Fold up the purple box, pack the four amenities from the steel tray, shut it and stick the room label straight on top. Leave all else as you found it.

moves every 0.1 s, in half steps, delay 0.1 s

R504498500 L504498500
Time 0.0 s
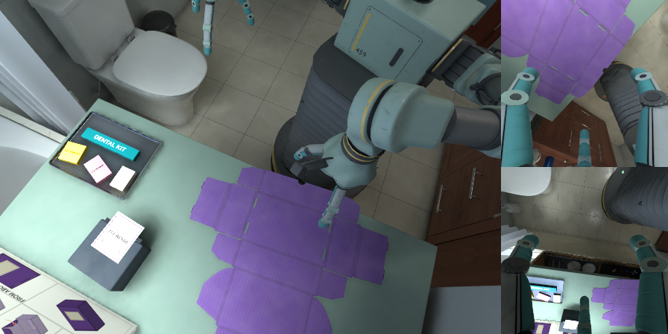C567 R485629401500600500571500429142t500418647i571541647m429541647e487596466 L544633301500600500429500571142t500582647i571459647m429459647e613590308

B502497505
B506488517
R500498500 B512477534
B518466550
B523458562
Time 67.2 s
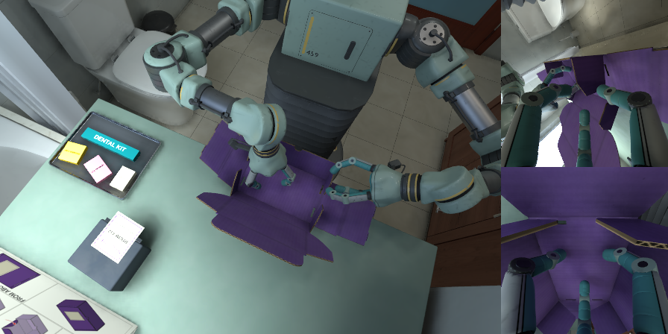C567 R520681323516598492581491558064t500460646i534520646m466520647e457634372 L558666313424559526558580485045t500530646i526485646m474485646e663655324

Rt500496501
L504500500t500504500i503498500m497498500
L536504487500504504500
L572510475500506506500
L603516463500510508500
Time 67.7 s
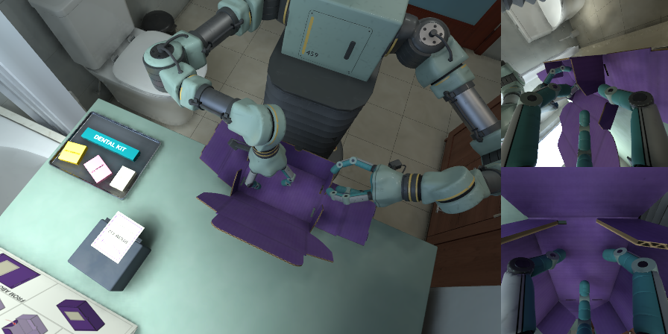C567 R520681323516598493581491558064t500460646i534520646m466520647e457634372 L561666312424559527557581484050t500534646i529483646m471484646e666655326

L617518458500512508500
L621520458500512508500
L617526458500512508500
L602546465500512508500
Rt500497501 L580564473498512506500
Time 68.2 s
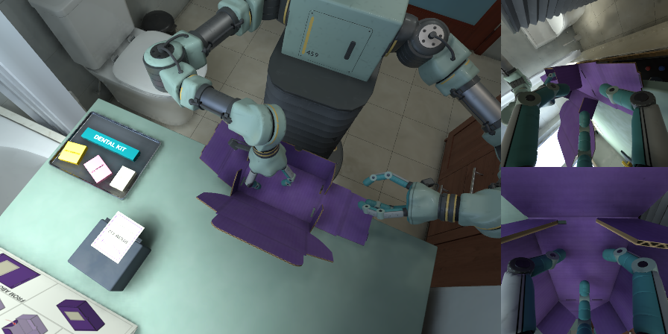C567 R520681323516598493581491558064t500460646i534520646m466520647e457634372 L585671303423554533550584480052t500534646i529483646m471483646e677654334

L550570483
Ri511507503 L520562494498506502500
L474538514
L436512531
L432464529500500500500
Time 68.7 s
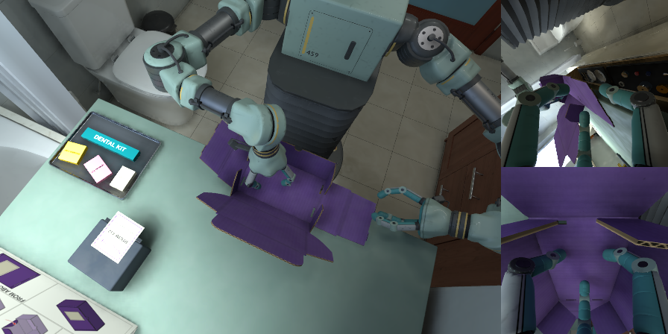C567 R520681323516598493581491558064t500460646i534520646m466520647e457634372 L590682302423553536548585478052t500534646i529483646m471483646e678657336

Ri512507503 L448422517
L462392503
L462382497
L446384499
Rt500496501 L434392503
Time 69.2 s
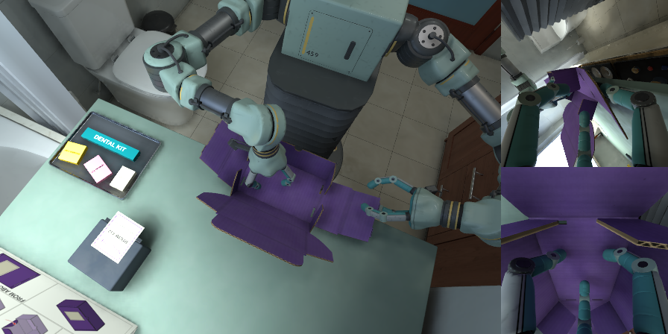C567 R520681323516598493581491558064t500460647i534520646m466520647e457634372 L579665304423553536548585478053t500535647i529483646m471483646e673653330

L428408507t500498500
L428426511
L428442513
L426452515t500498500
L422462519t500498500
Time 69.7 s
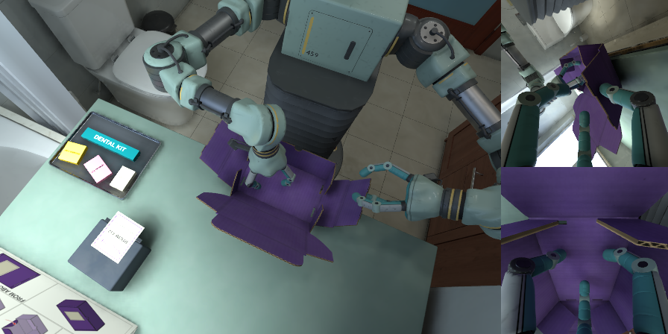C567 R520681323516598493581491558064t500460647i534520646m466520647e457634372 L567651305423553536548585478052t500535647i529483646m471483646e662649322

L420468523
L420478529
L424484531
L444492525
hold
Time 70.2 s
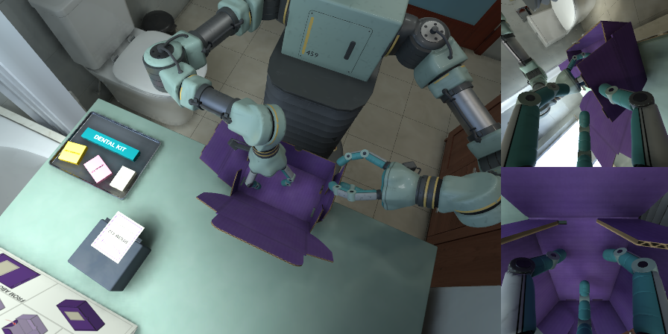C567 R520681323516598492581491558064t500460647i534520646m466520647e457634372 L552646310423553536548585478052t500534647i529483646m471483646e652648317

L486498508
Ri513506503 L500498502t500499499
L530502488
L562506473
L590514467
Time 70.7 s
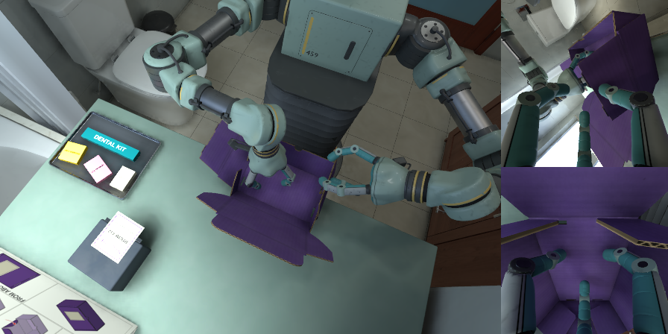C567 R520681323516598492581491558064t500460647i534520646m466520647e457634372 L551646310423553536548585478051t500533646i529483646m471483646e653648317

L604520469t500501500
L608516472
L610510472
Ri513507503 L608514472
L598520475504498498500t500505500i504498500m495497500
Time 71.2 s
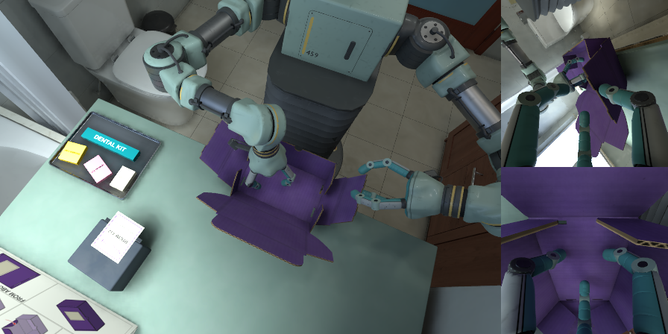C567 R520681323516598492581491558064t500460647i535520646m466520647e457634372 L573650303423552535547585478051t500533646i529483646m471483646e667648325

Rt500497501 L568498481522484488500t500514500i512494500m488493500
L528468490544470477500t500521500i518490500m482489500
L484452498562458469500t500525500i522487500m478487500
L448458505572452465500t500526500i524486500m477486500
L426476509574448465500t500527500i524486500m476486500
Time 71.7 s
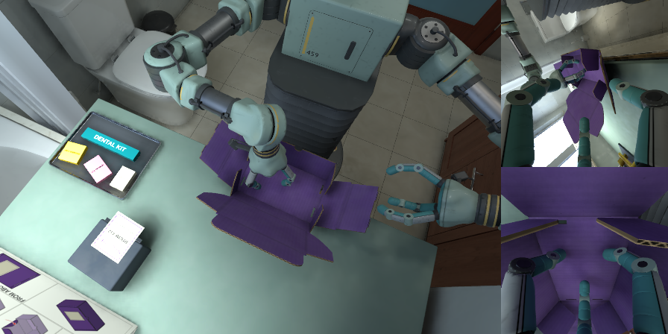C567 R520681322516598492581491558064t500460647i535520647m466520647e457634372 L580647301423553535558581504100t500559646i550471647m450471647e669644326

L416492511574448465500t500516501i517490500m483490500
L414500511574448465500i509495499
L418504511572450465500t500505500
L438504509552462475500t500503499
L462502507532478486500t500501499
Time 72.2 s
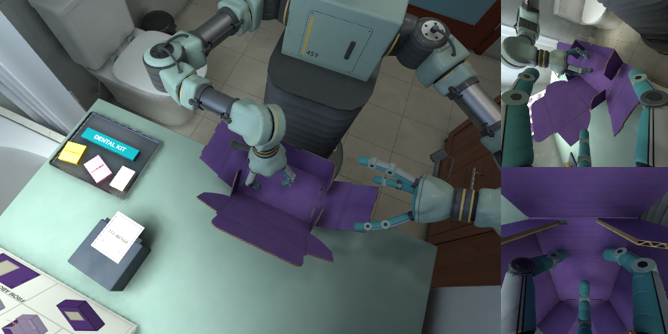C567 R520681322516598492581491558064t500460647i535520647m466520647e457634372 L565646302424554536563550559142t500582647i570459647m429459647e659644320

L484500504512490494500
L496498502
Rt500497500
hold
Ri513507502 Lt500501500
